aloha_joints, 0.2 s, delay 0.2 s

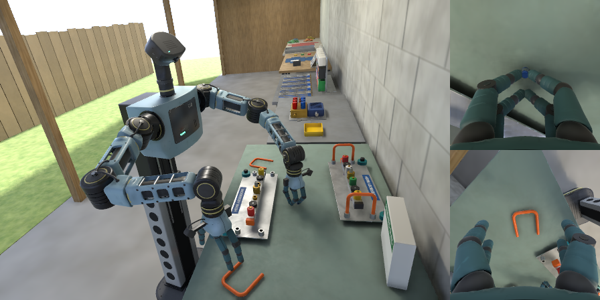R joints 53 74 -51 97 -99 94 45, 459 -417 1020, 0 1 -100, -91 42 0, 112, tips 18 -65 131, 19 65 131, -19 65 131, -19 -65 131. L joints 76 10 -104 55 -92 69 7, 550 67 864, 0 0 -100, 77 -64 0, 6, tips 19 11 131, 19 -11 131, -19 -6 130, -19 5 130. Torso joints 782. Base. Camera 797 -918 1607, -44 79 -43, 89 43 -12
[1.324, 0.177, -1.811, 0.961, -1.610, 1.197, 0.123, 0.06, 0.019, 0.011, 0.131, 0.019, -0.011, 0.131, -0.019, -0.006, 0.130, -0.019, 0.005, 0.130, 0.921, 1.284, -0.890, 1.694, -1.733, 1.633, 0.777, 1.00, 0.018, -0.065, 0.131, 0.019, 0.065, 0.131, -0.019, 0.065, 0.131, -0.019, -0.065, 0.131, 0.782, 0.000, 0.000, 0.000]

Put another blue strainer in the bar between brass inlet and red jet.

[1.392, 0.238, -1.809, 1.156, -1.618, 1.244, 0.232, 0.00, 0.019, -0.004, 0.124, 0.019, 0.013, 0.119, -0.019, 0.014, 0.119, -0.019, -0.014, 0.119, 0.920, 1.285, -0.890, 1.695, -1.732, 1.632, 0.777, 1.00, 0.019, -0.064, 0.131, 0.019, 0.064, 0.131, -0.019, 0.065, 0.131, -0.019, -0.065, 0.131, 0.782, 0.000, 0.000, 0.000]
